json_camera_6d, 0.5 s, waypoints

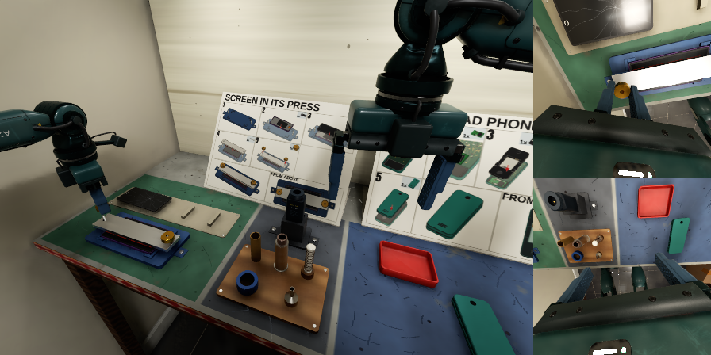R 154 23 325, 0 86 52, 98 9 -15, 110. L -388 65 557, 0 85 53, 69 38 -62, 26. Base. Camera 415, 0 -86 -52
{"right": {"position": [0.154, 0.023, 0.325], "rotation": [0.177, -0.510, 0.842, 0.984, 0.092, -0.151], "gripper": 0.110}, "left": {"position": [-0.388, 0.065, 0.557], "rotation": [0.721, -0.367, 0.587, 0.693, 0.377, -0.615], "gripper": 0.026}, "base": [0.000, 0.000, 0.000]}

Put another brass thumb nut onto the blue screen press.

{"right": {"position": [0.154, 0.023, 0.325], "rotation": [0.177, -0.510, 0.842, 0.984, 0.092, -0.151], "gripper": 0.110}, "left": {"position": [-0.394, 0.072, 0.557], "rotation": [0.722, -0.366, 0.587, 0.692, 0.378, -0.615], "gripper": 0.016}, "base": [0.000, 0.000, 0.000]}
